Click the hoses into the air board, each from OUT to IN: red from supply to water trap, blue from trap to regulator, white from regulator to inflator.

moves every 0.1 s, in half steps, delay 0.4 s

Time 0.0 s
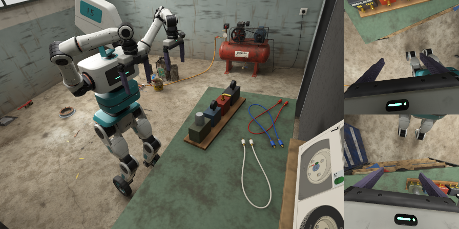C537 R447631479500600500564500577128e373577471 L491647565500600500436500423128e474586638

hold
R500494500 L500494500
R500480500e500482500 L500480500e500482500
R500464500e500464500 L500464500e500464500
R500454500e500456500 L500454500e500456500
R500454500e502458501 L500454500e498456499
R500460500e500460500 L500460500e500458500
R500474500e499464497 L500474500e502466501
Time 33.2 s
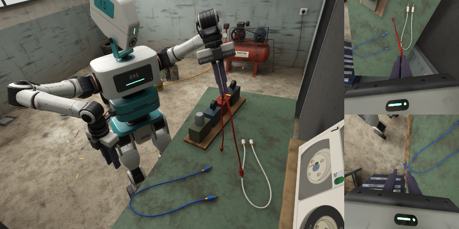C537 R424670393500600500585500447034e354593416 L535619423515592465599487508005e539588513

L422564491505502507500
L421566493505500507500
L422566496508500506500e484512468
L424568497508502506500e481512466
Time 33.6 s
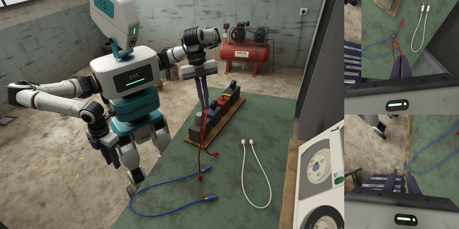C537 R424670393500600500585500447034e354593416 L517632420510595469599491507005e537592507

L427568496506502505500
L428570497506500505500
L428570497506500505500
L432576498505500504500
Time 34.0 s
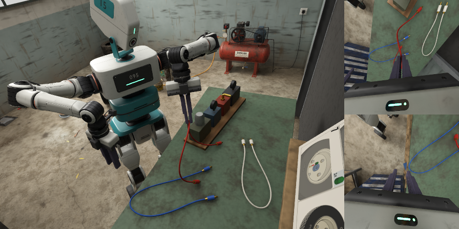C537 R424670393500600500585500447034e354593416 L500647419506596474600495506005e534595500

L437578497505500503500
L439578497505500503500
L442582496505500503500
L444584497503502504500
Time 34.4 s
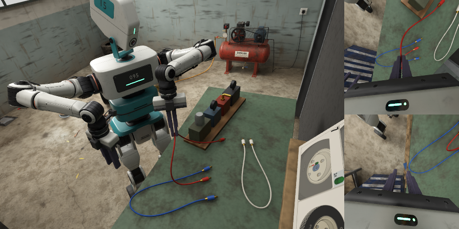C537 R424670393500600500585500447034e354593416 L484663418503598479600498506005e529600491

L448586497503502504500
L453588497504500502500
L457590497
L459586498502500501500
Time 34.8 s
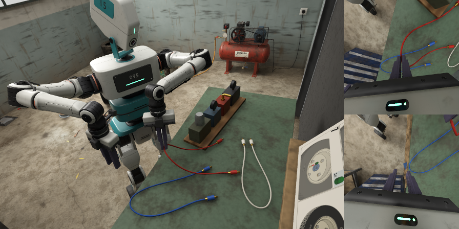C537 R424670393500600500585500447034e354593416 L471681418501599483600500505005e522609483

L463576498502500501500
L470566499503500499500
L476552499
L482538500
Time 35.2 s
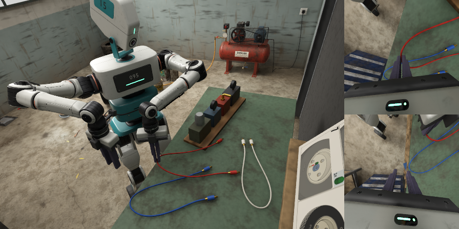C537 R424670393500600500585500447034e354593416 L461701417500599486600500505005e515619477

L489518499
L498504499
L500500500
L500500500502500501500
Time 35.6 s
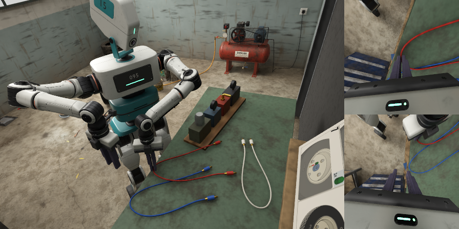C537 R424670393500600500585500447034e354593416 L456713417501599487600500505005e509626474

hold
hold
R495500497 L515480492494500499500
R487500496 L529458481488498497500
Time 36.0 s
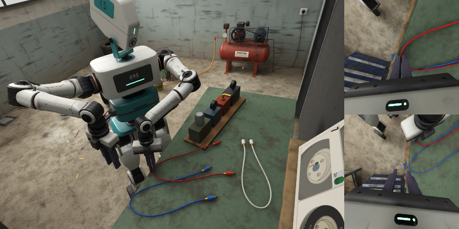C537 R424670393500600500585500447034e354593416 L455714417501599487600500505005e509626473

R475500492e475516501 L542440472486498498500e526456515
R463500489e466524501 L547432467486496498500
R454500485e460524505 L551426462487494500500
R449500482 L553424463488492501500
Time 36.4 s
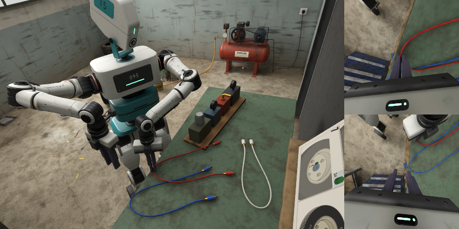C537 R423670392500600500585500447034e352593416 L459709415502599483600499506005e512623475

R443500484 L555424464488492501500
R442500483 L552426465488492501500
R442500481 L550426464491490505500
R447500481 L549426462493488505500
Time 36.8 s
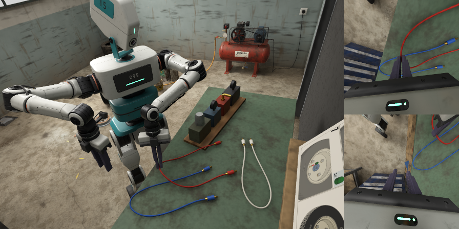C537 R413670389500600500585500447034e344598418 L469693407503596473599500510005e518614479

R452500484 L546426455493486505500
R460500487 L534430448495486506500
R469500490 L504446436497486507500
R481500493 L475468428497482510500
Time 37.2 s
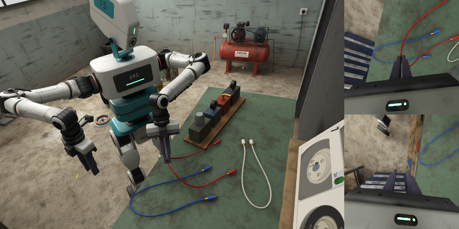C537 R401670385501600500585500447034e335603421 L481677399502594467598504517005e522609483

R490500497e496510500 L449500436498480513500
L433528450500478513500
L430552475501482512500
L432566498501486507500
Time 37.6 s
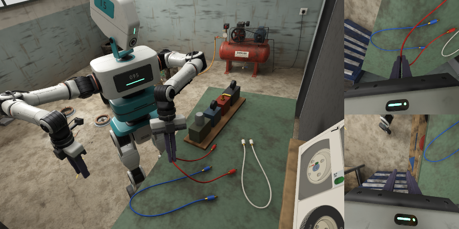C537 R394670383500600500585500447034e330606423 L483665386500594465595511529005e513607478

L441574516501490507500
L446578530503492508500
L454578536504492506500
L455576538505492504500
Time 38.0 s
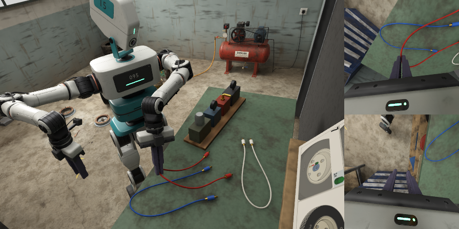C537 R394670383500600500585500447034e330607423 L468675379497594466589518542005e500613471

L457576539504494502500
L456576541504496502500
L458570537504496502500
L465562532504498500500
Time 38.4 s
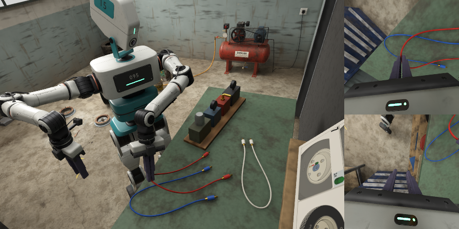C537 R394670383500600500585500447034e330606423 L457692387495595468585521548005e502620471

L473548525
L480534519503500499500
L489518510
hold
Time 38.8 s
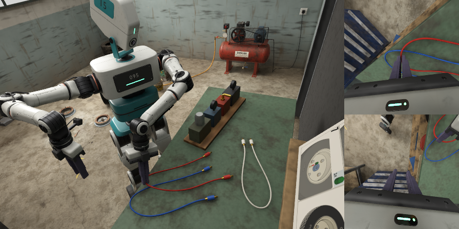C537 R394670383500600500585500447034e330606423 L449707395495595470584520551005e500626470

hold
hold
L500498500500498500529
hold
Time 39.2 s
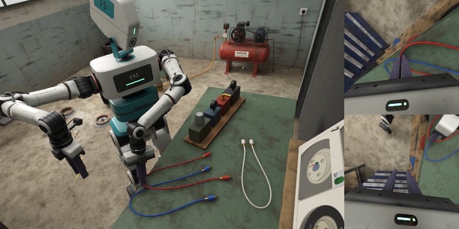C537 R394670383500600500585500447034e330606423 L446712397496596471584519551005e498628470

L500500500500500500500
hold
hold
hold
L502484501
